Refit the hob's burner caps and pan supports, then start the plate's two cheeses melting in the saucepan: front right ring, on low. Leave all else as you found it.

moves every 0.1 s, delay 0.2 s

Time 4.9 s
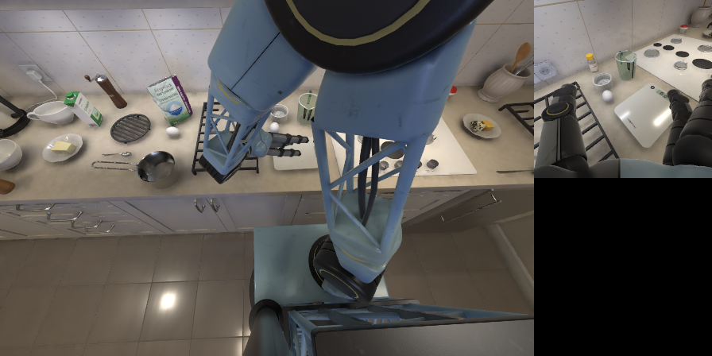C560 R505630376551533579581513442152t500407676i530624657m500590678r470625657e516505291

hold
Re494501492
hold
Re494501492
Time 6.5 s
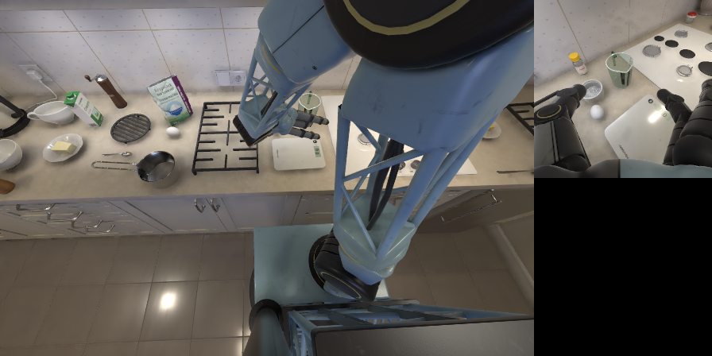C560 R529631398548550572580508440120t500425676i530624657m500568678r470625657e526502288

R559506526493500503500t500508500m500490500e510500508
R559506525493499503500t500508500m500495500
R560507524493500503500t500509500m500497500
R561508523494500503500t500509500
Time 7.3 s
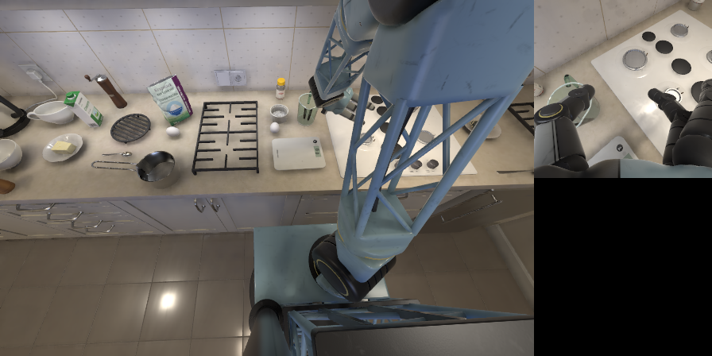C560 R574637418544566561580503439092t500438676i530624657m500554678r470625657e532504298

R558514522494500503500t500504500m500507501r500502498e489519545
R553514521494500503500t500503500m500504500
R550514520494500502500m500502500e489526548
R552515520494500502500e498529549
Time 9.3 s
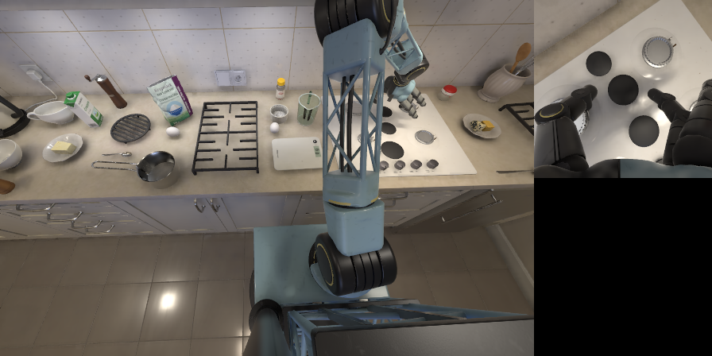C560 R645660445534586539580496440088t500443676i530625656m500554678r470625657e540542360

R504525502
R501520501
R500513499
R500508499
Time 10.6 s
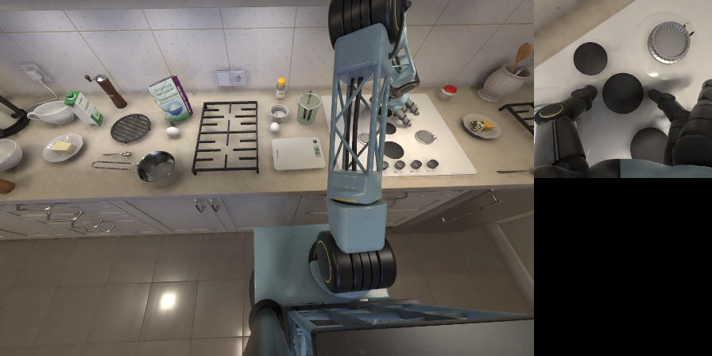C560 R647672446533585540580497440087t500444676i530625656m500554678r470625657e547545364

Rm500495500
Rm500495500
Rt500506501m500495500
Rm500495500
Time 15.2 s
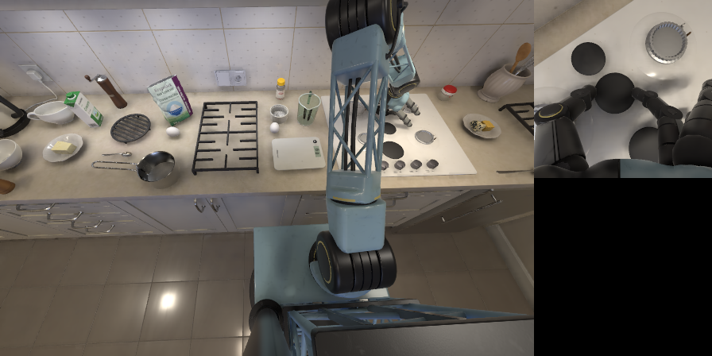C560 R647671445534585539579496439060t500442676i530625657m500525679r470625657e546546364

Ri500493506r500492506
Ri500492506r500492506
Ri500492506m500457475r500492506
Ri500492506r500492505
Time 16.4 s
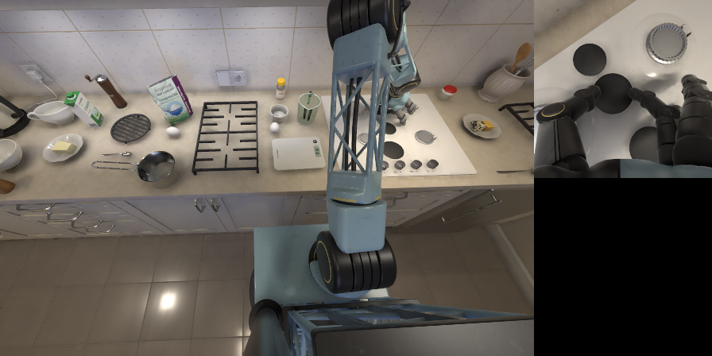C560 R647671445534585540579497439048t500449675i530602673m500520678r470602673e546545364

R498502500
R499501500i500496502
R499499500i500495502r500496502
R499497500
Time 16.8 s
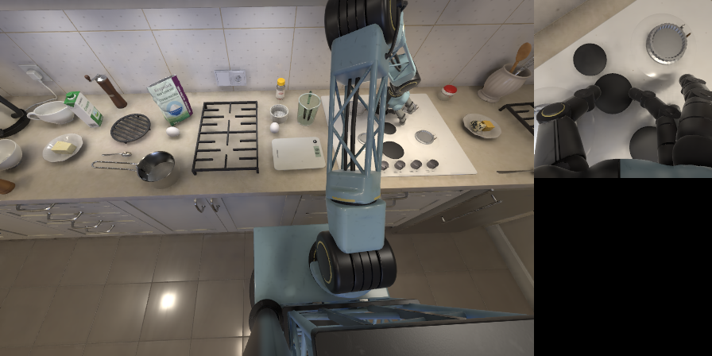C560 R647670445534585539579496439048t500449675i530599674m500520678r470598674e545546364

R499495500
R500493500
R502494497t500521495m500476486
R507485493t500519494m500485497
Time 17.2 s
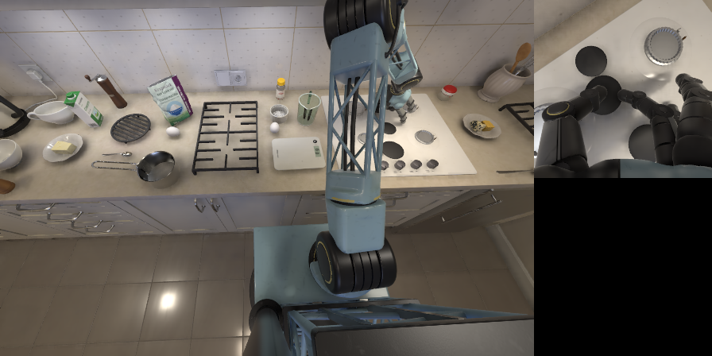C560 R647668445534586539580496440000t500469673i530595676m500487661r470595676e544545363

R515482481t500495503i500516492m500525517r500516492
R514490482t500498503i500530481m500522515r500530481
R509497490t500480503m500520513
Rt500462501
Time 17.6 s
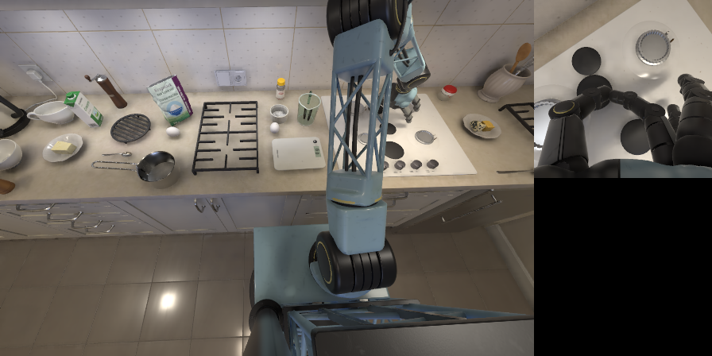C560 R651663440534586539580496440000t500469674i530603673m500493670r470603673e545542361

R499500501500500500500t500468499
Rt500483498
Rt500500499
Rt500508500
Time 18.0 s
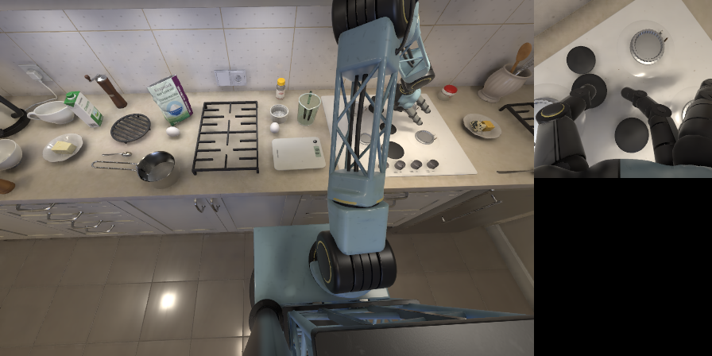C560 R652663439534586539580496440048t500436676i530624658m500507678r470624657e547541360

Rt500508500
Rt500506500
Rt500522500m500528500
Rt500517500m500532500
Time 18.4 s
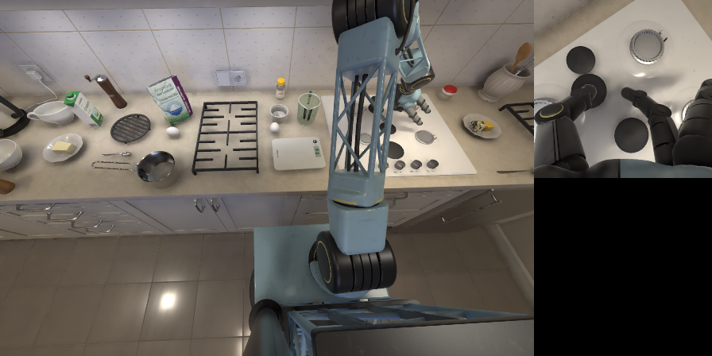C560 R652663439534586539580496440040t500443676i530624657m500506678r470624657e547541359

Rt500510500m500531500
Rt500498499m500520499
Rt500492500m500515500
Rt500489500m500513500
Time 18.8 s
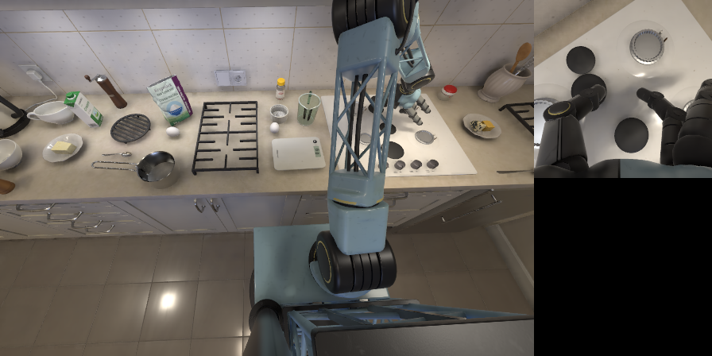C560 R652663439534586539580496440060t500457676i530624657m500540678r470624657e547541359

Rt500489500m500511500
hold
hold
hold
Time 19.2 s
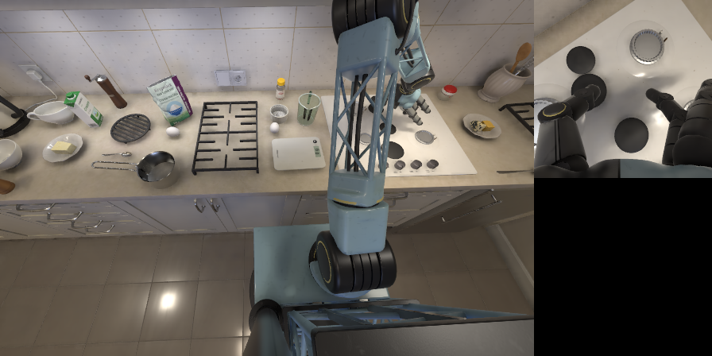C560 R652663439534586539580496440082t500447676i530624657m500552678r470624657e547541359

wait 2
R492500506500499500500
R483500513500497500500
R473500520500495500500
R471501522500495500500
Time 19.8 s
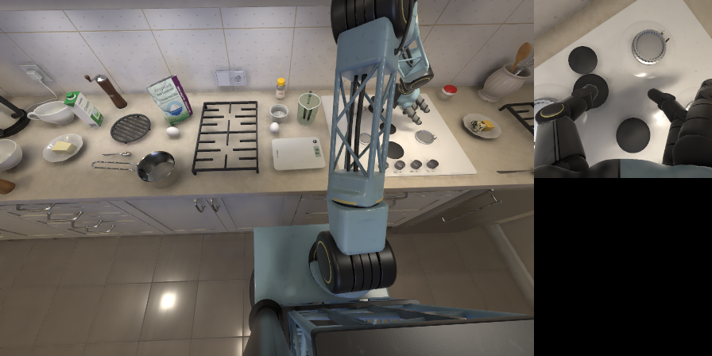C560 R649663441534586539580496440087t500444676i530624657m500554678r470624657e546541360

R475501519500496500500
R482501514500497500500
R491500507
R497500503500499500500
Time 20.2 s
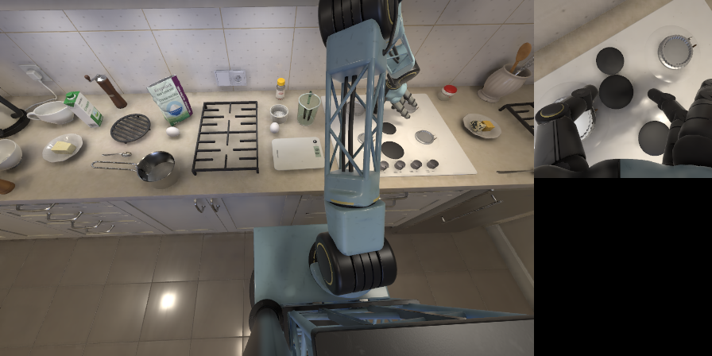C560 R639663449531586541584496446087t500444676i530624657m500554678r470624657e540542360

hold
hold
R500508499
R500516500
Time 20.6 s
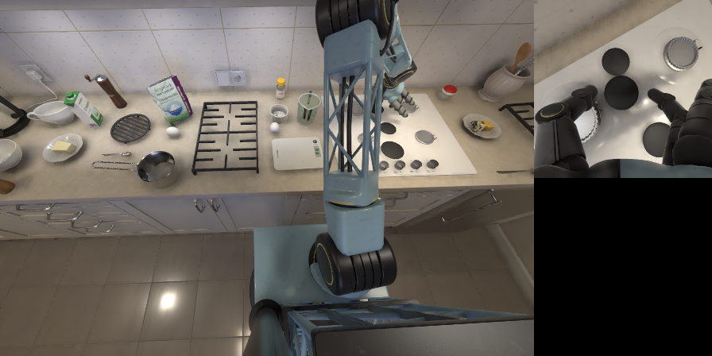C560 R638664450531586542584495447087t500444676i530624657m500554678r470624657e540542361

R500520500
R501516500
R500511499
R500507500
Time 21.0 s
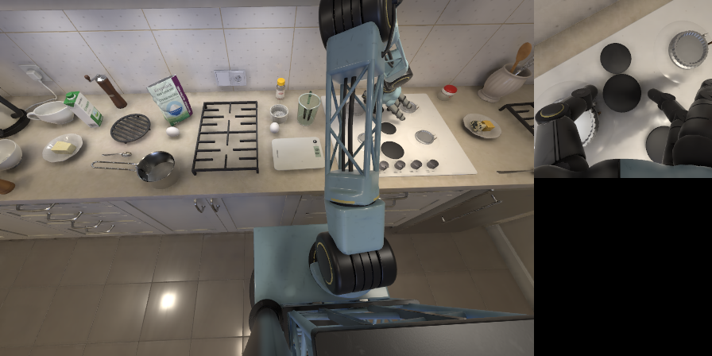C560 R637670450531586541584496447087t500444676i530624657m500554678r470624657e541544362

R499506500
hold
hold
Rt500502500m500498500
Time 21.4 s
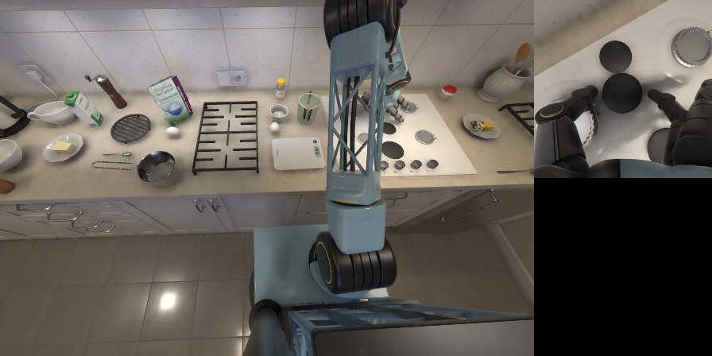C560 R638671450530585543584497446087t500444676i530624657m500554678r470624657e544544362

Rt500505500m500495500
hold
Rt500505500m500495500
Rt500505500m500495500
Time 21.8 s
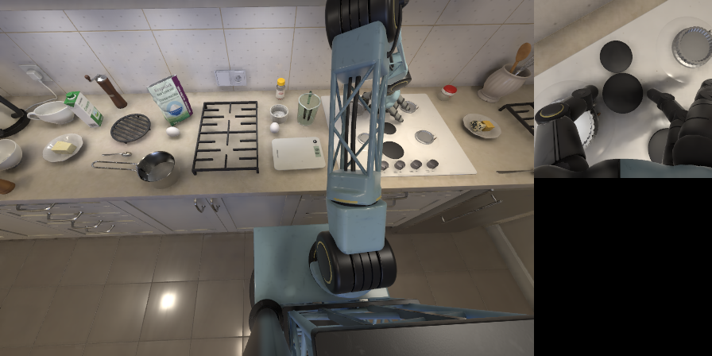C560 R638671451530585543584498446083t500445676i530624657m500552678r470624657e544544362

Rt500505500m500495500
Rt500506500m500495500
Rm500495500
Rm500495500
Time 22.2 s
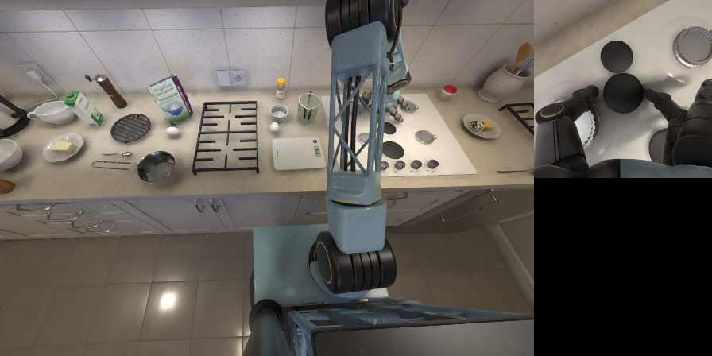C560 R637671451530585543584498446077t500446675i530624657m500546678r470624657e544544362

Rm500495500
Rm500495500
Rm500495500
Rt500506501m500495500
Rm500495500
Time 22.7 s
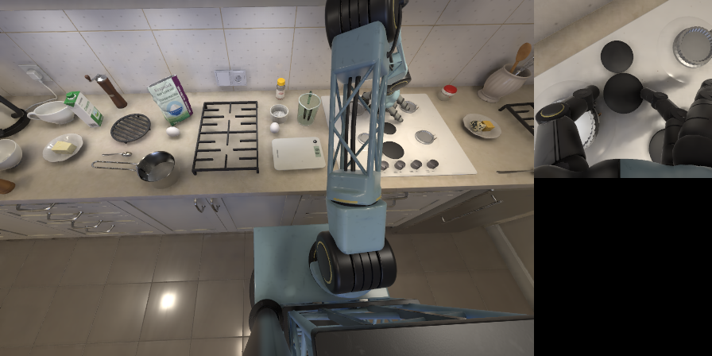C560 R637671451530585543584498446070t500447675i530624657m500540678r470624657e544544362

Rm500495500
Rt500505500m500500499
Rt500505500m500501500
hold
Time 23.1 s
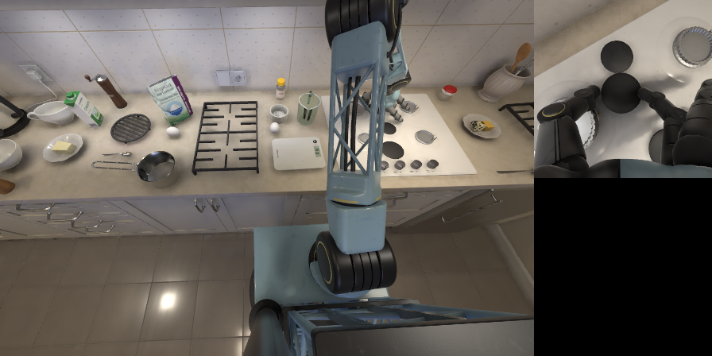C560 R637671451530585543584498447064t500448676i530624657m500536678r470624657e544544362

Rt500505500
hold
Rt500505500
hold
Rt500505500
hold
Rt500503500m500495499
Rt500513499i500498502m500481495r500498502
Rt500525496i500494505m500466488r500494505
Rt500533492i500491508m500458481r500491508
Ri500491507m500460482r500492507
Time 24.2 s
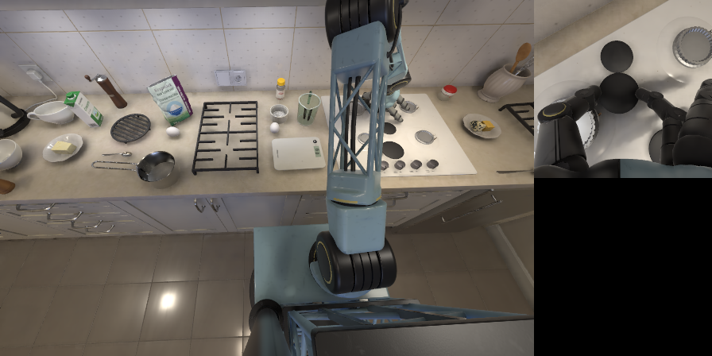C560 R637671451530585543584497446056t500452676i530624658m500531677r470624658e544544362

Rt500527493i500492506r500492506
Rt500526494i500492506r500492506
Ri500492505
Ri500493504r500498501
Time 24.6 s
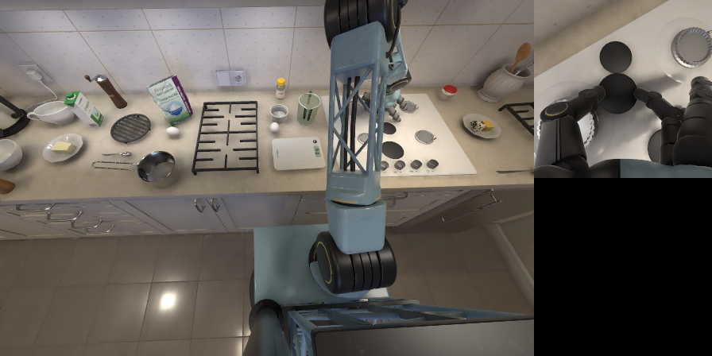C560 R638671451530585543584497446049t500457674i530612667m500530677r470610669e544544362

hold
Ri500495503
Ri500493504r500497502
Rr500495503
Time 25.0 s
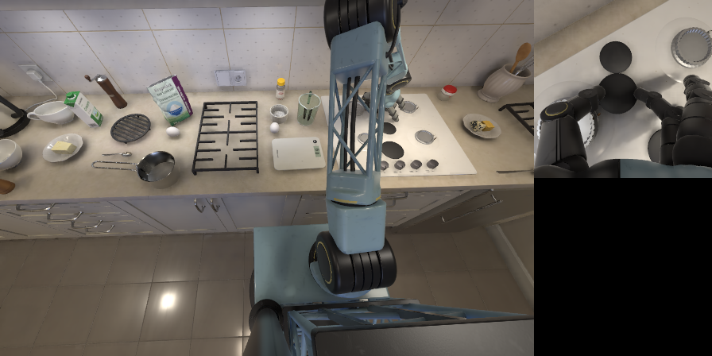C560 R638671451530585543584497446049t500457674i530605672m500530677r470608670e544544362

hold
hold
hold
hold
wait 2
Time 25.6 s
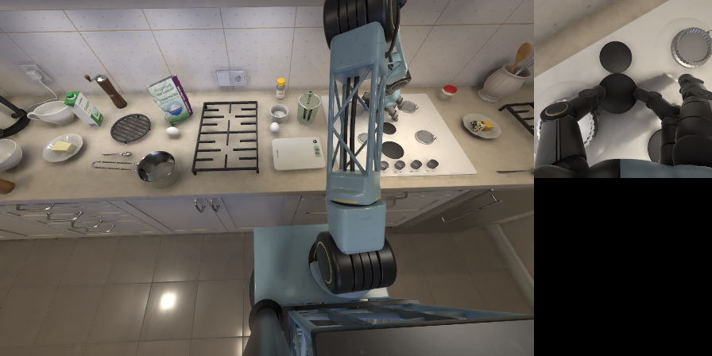C560 R638671451530585542584497446049t500457674i530599675m500529677r470604672e544544362

R500504499
R500502499
R500500499
hold
R500498499i500499500r500498501
R500497499
R500496500
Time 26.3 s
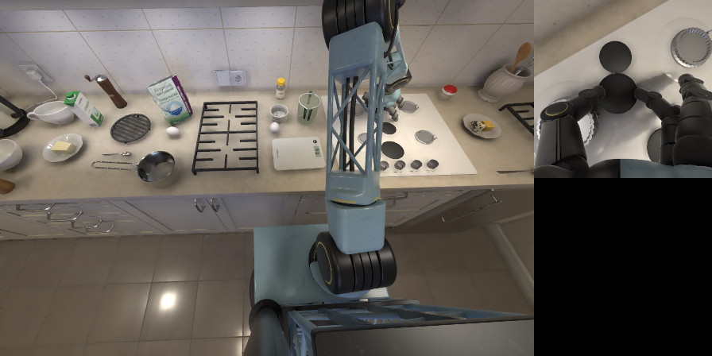C560 R638671450530586542584496446049t500457675i530599675m500529677r470603673e543544362

R500495500i500497501r500498501
R500493500
R501491499
R504487496
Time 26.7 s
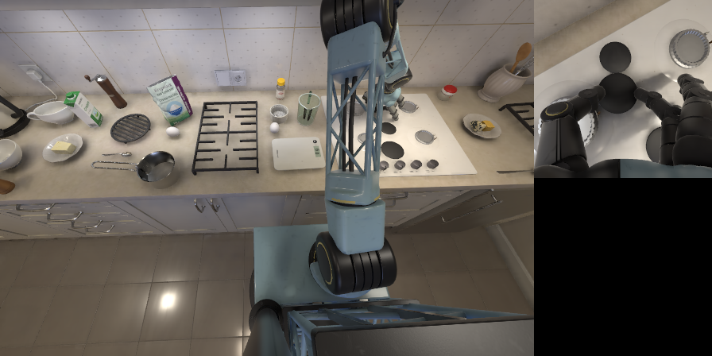C560 R638669450531586542584496447049t500457675i530596676m500529677r470601674e542544362

R508484491
R517486481500501501500
R526491471501502501500
R533495465501502502500
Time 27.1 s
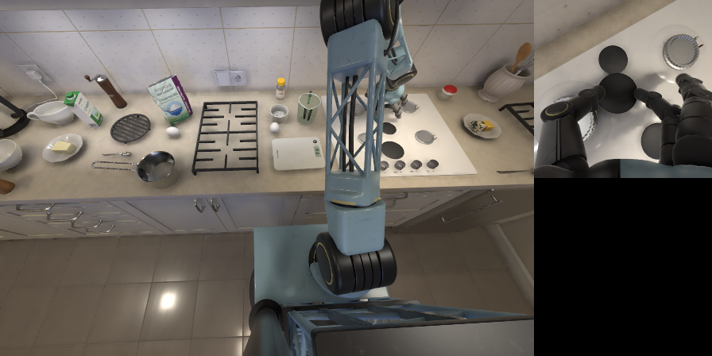C560 R639664448531586542584496447049t500457675i530595676m500529677r470600674e542541360

R534497463501502502500
R533499463501502502500
R534500463501502502500
R534499463501502502500
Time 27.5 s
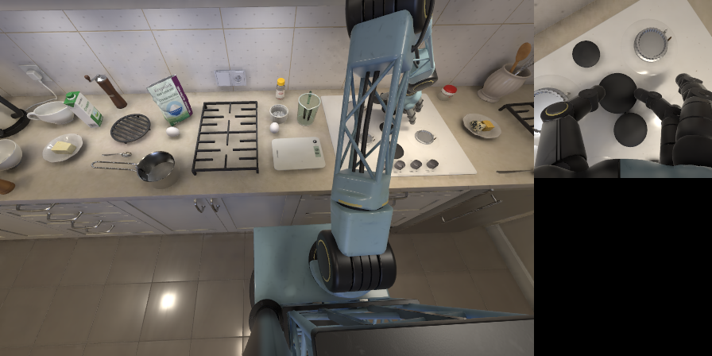C560 R651662436530586542583498444049t500457675i530595676m500529677r470600674e552535354

R534500462501502502500r500498500
R533500463501503501500
R535500462501503501500r500498501e524497491
R532502464r500496502
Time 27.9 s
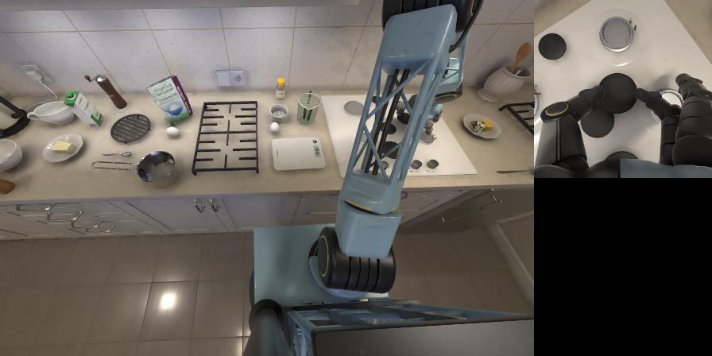C560 R665662420529586542581501442049t500457675i530595676m500529677r470600675e565531348

R529503468500501501500
R523504476
R515504484
R507502492
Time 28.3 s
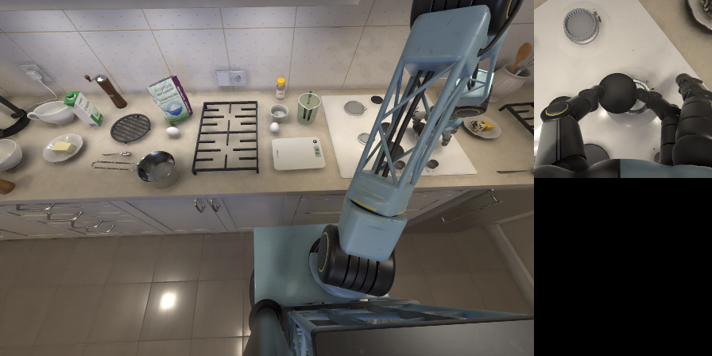C560 R678663406529586542580502440049t500457675i530595676m500529677r470596676e574530345

hold
hold
hold
R500504499
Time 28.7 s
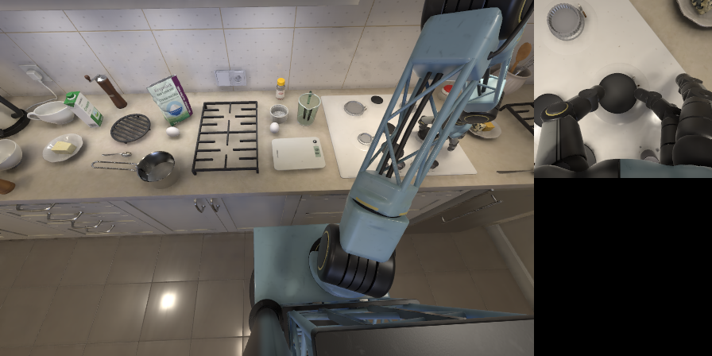C560 R683664401529586542580503440049t500457675i530595676m500529677r470595676e578530344

R500507498
R501508499
R501506499
R500506499
